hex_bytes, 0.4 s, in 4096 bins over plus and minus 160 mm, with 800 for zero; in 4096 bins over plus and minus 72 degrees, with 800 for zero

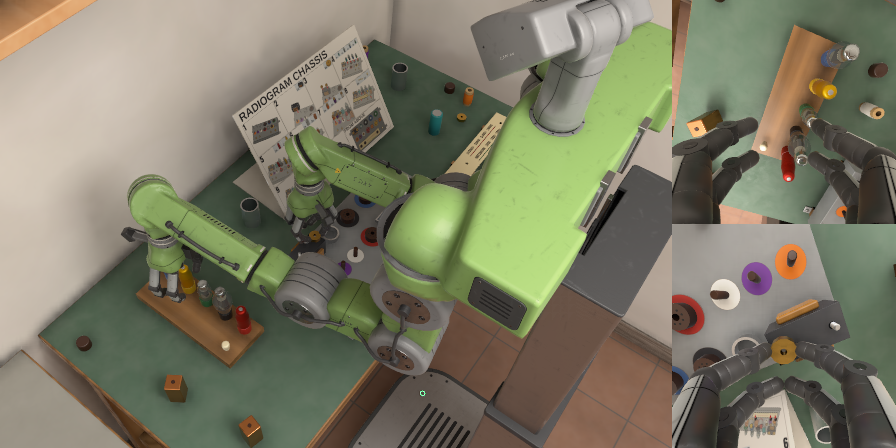R -45 1214 868, 0 100 0, -87 0 -50, 20, tips 18 -18 147, 18 18 147, -18 8 144, -18 -8 144. L -300 1156 704, 0 100 0, 31 0 95, 50, tips 18 33 147, 18 -33 147, -18 -33 147, -18 33 147. Base. Camera 1341, 1 81 59, 100 -1 0

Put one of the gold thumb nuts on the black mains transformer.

845760803800800D32F6E80080080080080C8028008108028007F0800800800800800800800999800800800800800800800800800800800800800800800
